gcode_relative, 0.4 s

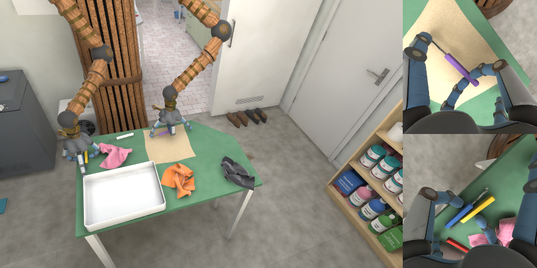R 469 -225 842, 0 0 -100, -3 100 0, 46, tips 0 -33 163, 146 0 158, 0 33 163, -146 0 158. L 413 262 874, 0 0 -100, -100 0 0, 9, tips 0 13 162, 116 0 177, 0 -15 163, -129 0 171. Base. Camera 1378 15 1860, -64 30 -70, 34 94 9

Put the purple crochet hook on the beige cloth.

T1 G91 G1 X0.3 Y-0.6 Z-2.6 A0.0 B0.0 C0.0 S46.3
T2 G91 G1 X0.6 Y-0.5 Z-14.3 A-0.1 B0.1 C-0.1 S0.0
